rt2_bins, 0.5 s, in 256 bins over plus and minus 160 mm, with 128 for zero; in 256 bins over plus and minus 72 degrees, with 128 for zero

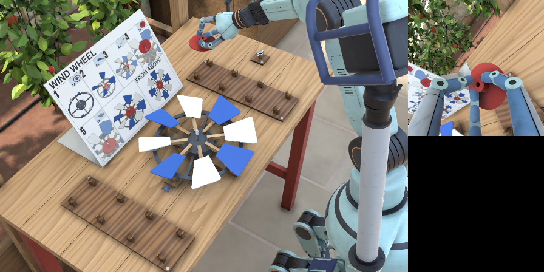R 638 -188 142, 77 19 -60, -59 -15 -80, 21, tips 0 -15 143, 19 8 145, -19 7 145. Base. Camera -113 916 1157, 37 -54 -75, -84 -55 -2

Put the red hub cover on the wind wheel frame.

0 74 220 132 128 128 144 243 128 128 128 128 128 128 128 128 128 128 128 128
